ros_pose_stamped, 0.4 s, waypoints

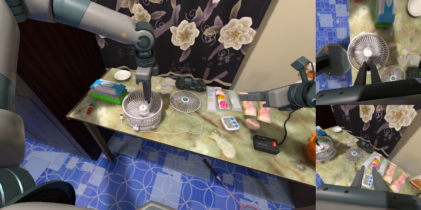R 617 -187 214, 58 41 -71, 57 -82 0, 30. L 553 201 161, 0 0 -100, 99 15 0, 14. Base. Head 17 48. Camera 130 23 615, 63 20 -75, 30 -95 0
right_pose: {position: {x: 0.6165, y: -0.1873, z: 0.2137}, orientation: {x: -0.882, y: -0.277, z: -0.364, w: 0.115}}
right_gripper: {position: 0.0302}
left_pose: {position: {x: 0.5530, y: 0.2012, z: 0.1607}, orientation: {x: 0.651, y: 0.759, z: 0.000, w: 0.001}}
left_gripper: {position: 0.0136}
base: {forward: 0.0000, left: 0.0000, turn_left: 0.000}
head: {pan: 0.303, tilt: 0.840}

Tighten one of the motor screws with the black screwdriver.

right_pose: {position: {x: 0.6168, y: -0.1871, z: 0.2138}, orientation: {x: -0.882, y: -0.278, z: -0.364, w: 0.115}}
left_pose: {position: {x: 0.5527, y: 0.2019, z: 0.1641}, orientation: {x: 0.652, y: 0.759, z: 0.000, w: 0.001}}
left_gripper: {position: 0.0003}
base: {forward: 0.0001, left: 0.0000, turn_left: 0.000}
